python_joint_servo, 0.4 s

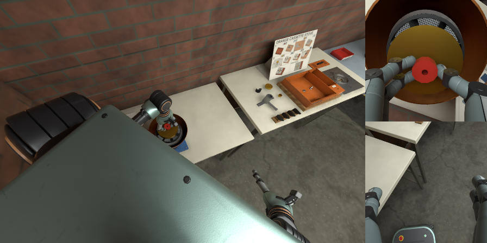R joints -45 -6 141 0 -50 89, 347 -228 312, 71 -1 -70, -7 -100 -6, 126, tips 0 -75 145, 12 74 147, -12 74 147. L joints -16 24 120 23 -102 4, 332 313 235, 1 0 -100, -99 14 -1, 25, tips 0 21 145, 12 -22 146, -12 -20 146. Torso joints 933. Base. Camera 104 40 916, 39 29 -87, 59 -81 0
right.servo_j([-0.792, -0.110, 2.461, -0.007, -0.879, 1.557])
right.gripper.move(0.126)
right.move_thumb(0.000, -0.075, 0.145)
right.move_index(0.012, 0.074, 0.147)
right.move_middle(-0.012, 0.074, 0.147)
left.servo_j([-0.273, 0.414, 2.096, 0.408, -1.772, 0.071])
left.gripper.move(0.025)
left.move_thumb(0.000, 0.021, 0.145)
left.move_index(0.012, -0.022, 0.146)
left.move_middle(-0.012, -0.020, 0.146)
torso.move(0.933)
base.move(0.000, 0.000, 0.000)

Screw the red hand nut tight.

right.servo_j([-0.793, -0.111, 2.462, -0.007, -0.879, 1.556])
left.servo_j([-0.274, 0.423, 2.092, 0.418, -1.769, -0.836])
left.gripper.move(0.010)
left.move_thumb(0.000, 0.001, 0.137)
left.move_index(0.012, -0.004, 0.140)
left.move_middle(-0.012, -0.005, 0.141)
